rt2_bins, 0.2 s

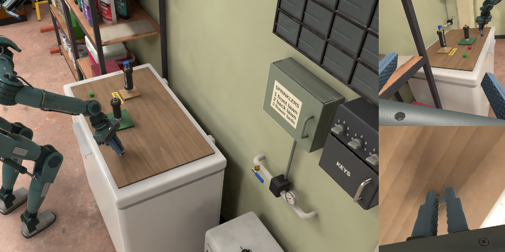R 201 -698 43, 16 -44 -88, -93 -36 0, 12. L 438 229 277, 7 -99 -7, -91 -4 -41, 110. Base. Camera -461 -1615 1142, 57 48 -66, 65 -76 1

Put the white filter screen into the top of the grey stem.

0 129 129 149 128 128 130 232 128 128 128 128 128 128 0 128 128 128
